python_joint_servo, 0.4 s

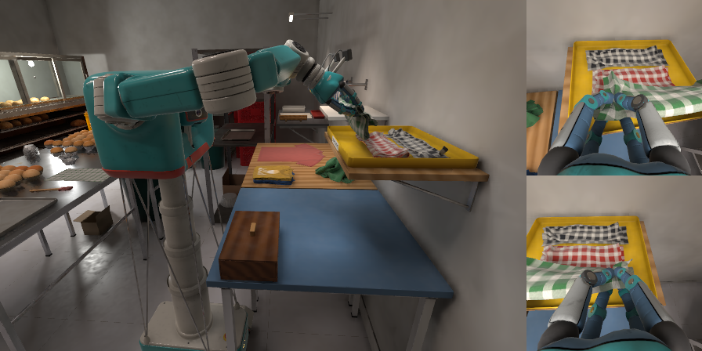R joints 89 46 -66 101 -133 81 29, 608 -133 458, 81 0 -58, -41 -71 -57, 4, tips 0 -9 124, 8 0 127, 0 9 126, -7 0 128. L joints 85 34 -57 95 -138 82 26, 606 48 458, 80 -14 -58, 34 -70 63, 4, tips 0 8 124, 9 0 123, 0 -9 124, -7 0 126. Torso joints 564. Base. Camera 448 -876 567, -11 92 -38, 99 11 -2
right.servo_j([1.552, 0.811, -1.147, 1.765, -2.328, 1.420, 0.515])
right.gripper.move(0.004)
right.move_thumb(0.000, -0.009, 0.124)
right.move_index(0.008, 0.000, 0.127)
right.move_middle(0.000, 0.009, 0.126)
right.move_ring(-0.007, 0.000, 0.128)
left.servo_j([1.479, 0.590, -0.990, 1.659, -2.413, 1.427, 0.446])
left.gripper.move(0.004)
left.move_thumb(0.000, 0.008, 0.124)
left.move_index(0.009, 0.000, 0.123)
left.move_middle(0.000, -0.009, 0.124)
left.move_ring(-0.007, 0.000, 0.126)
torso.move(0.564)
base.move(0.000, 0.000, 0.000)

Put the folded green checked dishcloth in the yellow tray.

right.servo_j([1.537, 0.748, -1.166, 1.587, -2.366, 1.301, 0.439])
right.gripper.move(0.000)
right.move_thumb(0.000, 0.009, 0.114)
right.move_index(-0.022, 0.000, 0.108)
right.move_middle(0.000, -0.017, 0.107)
right.move_ring(0.023, 0.000, 0.108)
left.servo_j([1.475, 0.545, -1.011, 1.480, -2.442, 1.298, 0.369])
left.gripper.move(0.000)
left.move_thumb(0.000, -0.024, 0.097)
left.move_index(-0.031, 0.000, 0.084)
left.move_middle(0.000, 0.033, 0.081)
left.move_ring(0.039, 0.000, 0.078)
